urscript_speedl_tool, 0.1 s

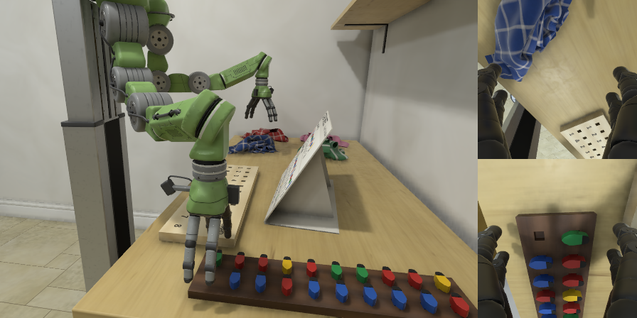R -50 320 498, 0 100 0, 17 0 99, 126, tips 18 -74 147, 18 74 147, -18 74 147, -18 -74 147. L 107 190 1431, 0 100 0, 73 0 -68, 126, tips 18 74 147, 18 -74 147, -18 -74 147, -18 74 147. Base. Camera 379, 0 27 96, 100 -1 0

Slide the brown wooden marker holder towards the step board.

speedl(in_tool([-0.020, -0.007, 0.078, 0.01, -0.08, -0.09]), a=5) # right
rq_move(0) # right
set_thumb([0.000, 0.000, 0.000]) # right
set_index([0.000, 0.000, 0.000]) # right
set_middle([0.000, 0.000, 0.000]) # right
set_ring([0.000, 0.000, 0.000]) # right
speedl(in_tool([0.000, 0.000, 0.000, 0.00, 0.00, 0.00]), a=5) # left
rq_move(0) # left
set_thumb([0.000, 0.000, 0.000]) # left
set_index([0.000, 0.000, 0.000]) # left
set_middle([0.000, 0.000, 0.000]) # left
set_ring([0.000, 0.000, 0.000]) # left
set_base([0.000, 0.000, 0.00])
